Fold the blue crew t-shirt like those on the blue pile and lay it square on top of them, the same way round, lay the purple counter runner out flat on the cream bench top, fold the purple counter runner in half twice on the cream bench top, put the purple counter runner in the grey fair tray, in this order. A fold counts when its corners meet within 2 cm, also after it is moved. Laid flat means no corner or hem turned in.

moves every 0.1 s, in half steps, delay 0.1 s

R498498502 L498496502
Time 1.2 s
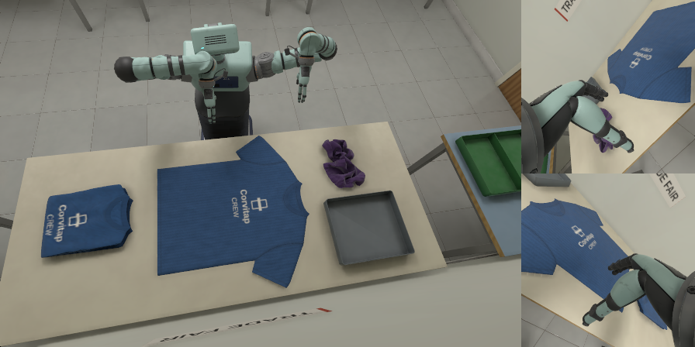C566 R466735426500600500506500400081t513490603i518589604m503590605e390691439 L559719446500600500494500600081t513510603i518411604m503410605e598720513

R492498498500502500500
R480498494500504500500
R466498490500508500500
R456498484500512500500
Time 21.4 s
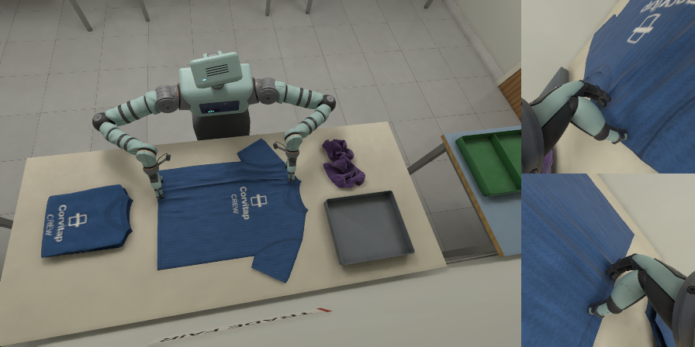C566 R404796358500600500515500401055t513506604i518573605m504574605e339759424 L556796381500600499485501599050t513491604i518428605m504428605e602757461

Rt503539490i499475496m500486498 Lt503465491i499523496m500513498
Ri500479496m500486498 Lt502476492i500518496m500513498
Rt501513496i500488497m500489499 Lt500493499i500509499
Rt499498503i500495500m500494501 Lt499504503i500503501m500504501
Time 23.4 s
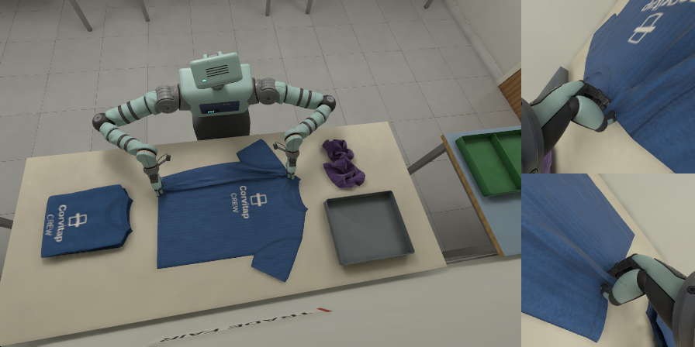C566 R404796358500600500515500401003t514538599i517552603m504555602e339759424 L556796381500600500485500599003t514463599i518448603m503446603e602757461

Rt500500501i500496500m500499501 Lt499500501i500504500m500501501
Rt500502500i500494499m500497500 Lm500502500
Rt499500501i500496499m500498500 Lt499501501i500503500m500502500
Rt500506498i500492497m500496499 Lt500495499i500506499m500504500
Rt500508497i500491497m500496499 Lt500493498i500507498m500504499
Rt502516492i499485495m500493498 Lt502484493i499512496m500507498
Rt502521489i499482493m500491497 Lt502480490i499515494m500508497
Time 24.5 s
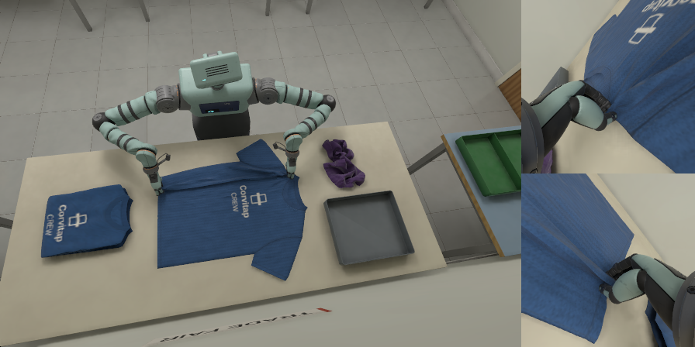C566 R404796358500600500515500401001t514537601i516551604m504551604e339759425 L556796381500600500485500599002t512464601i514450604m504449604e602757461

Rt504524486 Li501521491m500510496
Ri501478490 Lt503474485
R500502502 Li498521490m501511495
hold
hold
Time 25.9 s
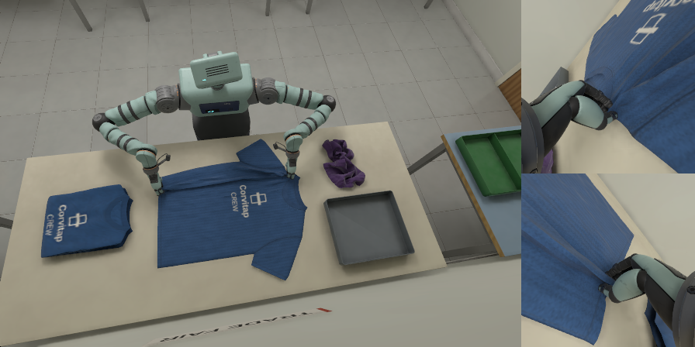C566 R404795357500600500515500401001t515537602i519551605m505550604e340759424 L557795380500600500485500599001t514464602i517450605m503450604e602757460

R504460468496500500500i497477488m499489495 L506460470496500500500t503473484
R504456464496500500500i497476488 L506456466496500500500
R504454464496500500500e516500466 L506456462496500498500
R504454462496500500500 L506454462496500498500
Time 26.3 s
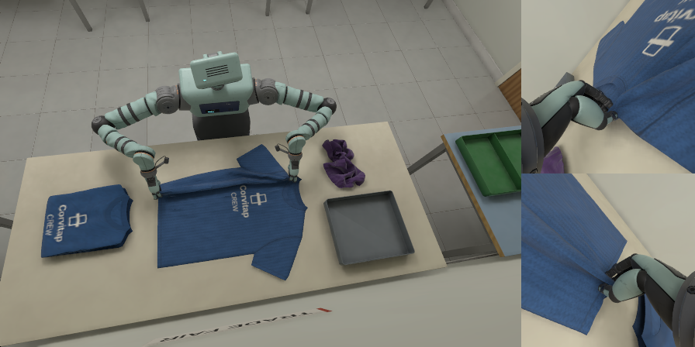C566 R405787349500600498515498401000t515537602i519551606m502549604e342756418 L558787373500600498485502599001t514464602i518450605m503450604e602755455

R504454462496500498500t503527484 L508454462496500500500
R504456464496500498500 L508454462496500500500
R504454464494500500500 L506454464496500500500
R506454462 L508454464496500500500
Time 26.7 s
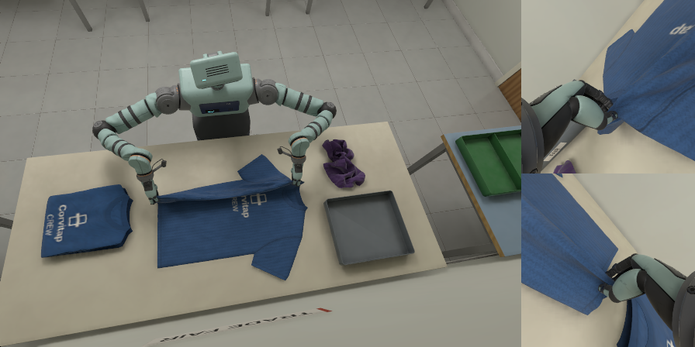C566 R406778340501600496515496401000t515537602i518551606m502549604e345755411 L560778364501600496485504599001t514464602i518450605m503450604e600754448

R504456462496500500500 L508456464494500498500m501511495e486504460
R504456464496500498500 L506458464
R504460468496500498500 L504460468496500500500
R502468476496500500500 L504466476496500500500
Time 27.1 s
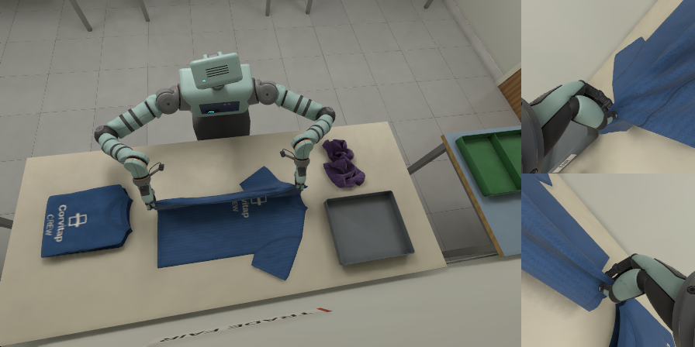C566 R407768331502600493515493401000t515537602i518551606m502549604e350753402 L561768354501600493485507599001t514464602i518450605m504450605e597752438

R502478486 L504478486
R502486496 L502488496
R500494500498500500500
L500496502
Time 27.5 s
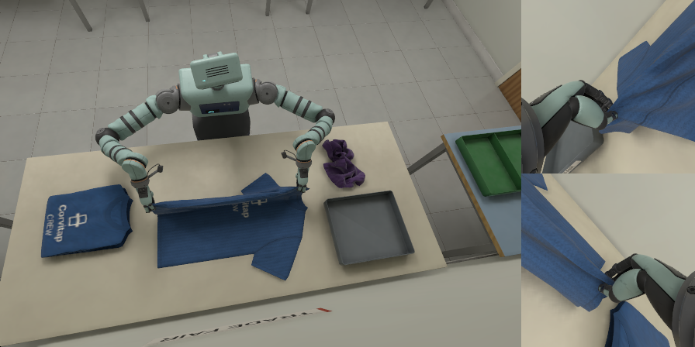C566 R408765328501600492515492402000t515537602i518551606m502549604e352752401 L562765352501600492485508599001t514464602i518450605m504450605e596752436

hold
hold
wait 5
R500490496 L500490494
R500480486 L502480486498500500500
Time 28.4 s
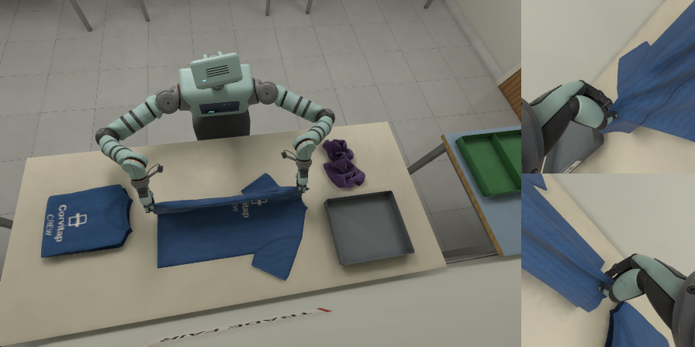C566 R408765328501600491515491402000t515537602i518551606m502549604e352752401 L562765352501600492485508599001t514464602i518450605m504450605e596752436

R502470474498500500500 L504470476
R504462466496500500500 L506462468496500500500
R506456462496500500500 L506456462
R506452460494500500500 L506452460496500498500
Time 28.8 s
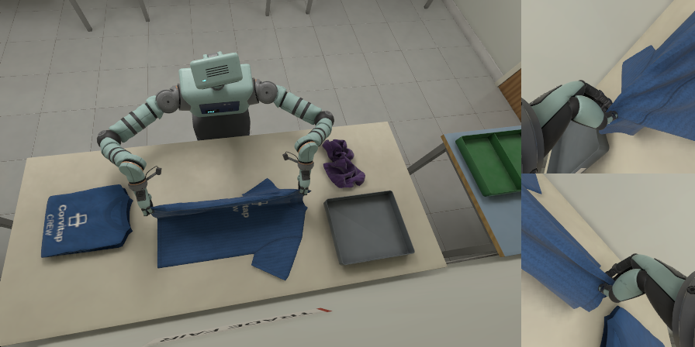C566 R409758321501600490515490402000t515537602i518551606m502549604e357750394 L563758345501599490485510598001t514464602i518450605m504450605e593749429

R506452460 L506452460494500498500
R506452460496500500500 L506454460
R506452460494502498500 L506452460496500500500
R506452460 L506452460494498498500
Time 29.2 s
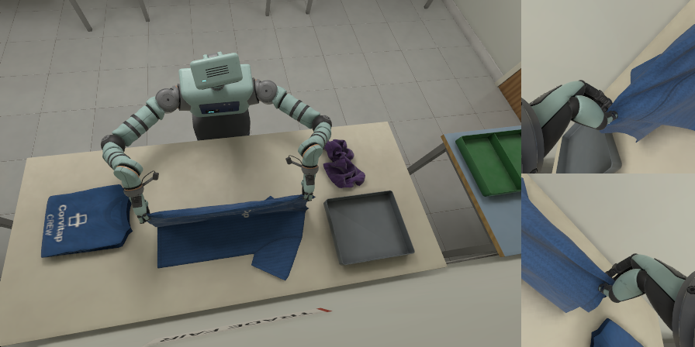C566 R410750313502599488516488402000t515537602i518551606m502549605e363747389 L564750337501599488485512598001t514464602i518450605m504450605e589747422

R504452460496500500500 L506452460
R504452460494500500500 L506452460496500500500
R506454462494500500500 L506454462494500500500
R506458466 L506458466494500498500
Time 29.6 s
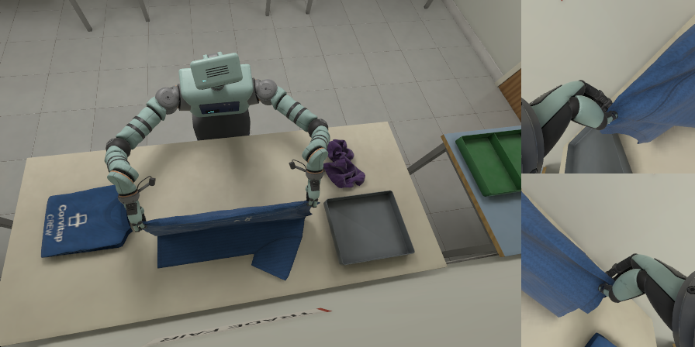C566 R411740303503599486515485402000t515537602i518551606m502549605e372742382 L566740327502599486485514598001t514464602i518450605m504450605e582741414

R504466476496500500500 L504466474
R502476484 L502476484
R500486494 L500486494
hold
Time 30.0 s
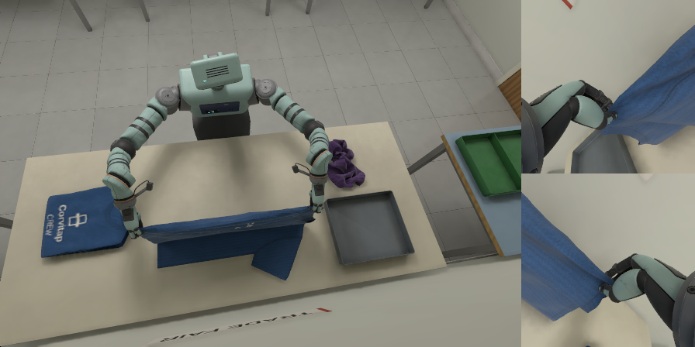C566 R412733297503599484515484403000t515537602i518551606m502549605e379737379 L567733320502599484485516598001t514464602i518450605m504450605e576737409

L500496504498500500500
R500496504498500500500
hold
hold
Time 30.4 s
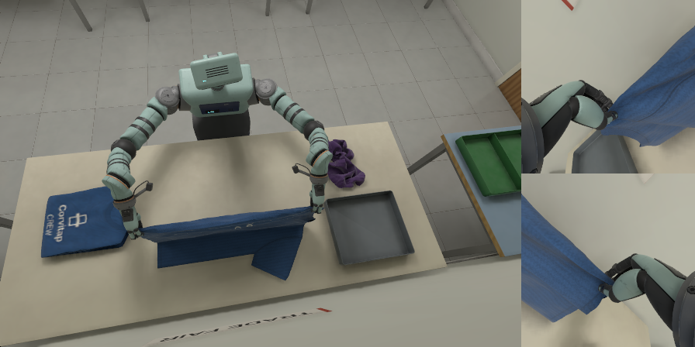C566 R412733296503599483515483403000t515537602i518551606m502549605e379737379 L567733320502599483485517597001t514464602i518450605m504450605e576737408

hold
hold
hold
hold
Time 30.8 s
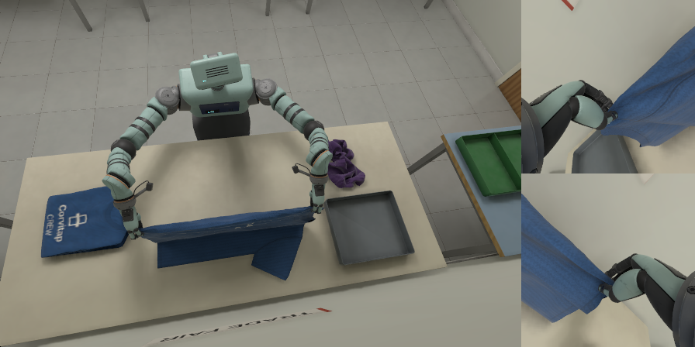C566 R412733296503598483515483403000t515537602i518551606m502549605e379737379 L567733320502599483485517597001t514464602i518450605m504450605e576737408

hold
hold
hold
hold
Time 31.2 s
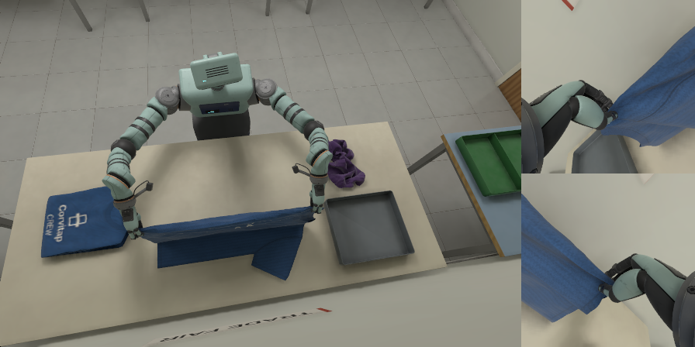C566 R412733296503598483515483403000t515537602i518551606m502549605e379737379 L567733320502599483485517597001t514464602i518450605m504450605e576737408

hold
hold
hold
hold
